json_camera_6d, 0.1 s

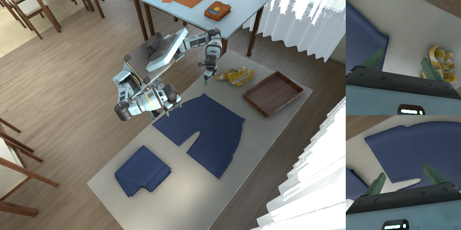R 7 -34 1472, 11 53 84, 77 -58 26, 100. L 289 -277 1646, 11 53 84, 60 -71 37, 101. Base. Camera 1404, -11 -53 -84
{"right": {"position": [0.007, -0.034, 1.472], "rotation": [-0.631, -0.618, 0.469, 0.768, -0.584, 0.263], "gripper": 0.100}, "left": {"position": [0.289, -0.277, 1.646], "rotation": [-0.794, -0.464, 0.394, 0.598, -0.714, 0.366], "gripper": 0.101}, "base": [0.000, 0.000, 0.000]}

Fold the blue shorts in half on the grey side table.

{"right": {"position": [-0.003, -0.028, 1.481], "rotation": [-0.547, -0.675, 0.494, 0.829, -0.517, 0.212], "gripper": 0.096}, "left": {"position": [0.285, -0.270, 1.649], "rotation": [-0.852, -0.386, 0.353, 0.512, -0.758, 0.405], "gripper": 0.096}, "base": [0.000, 0.000, 0.000]}
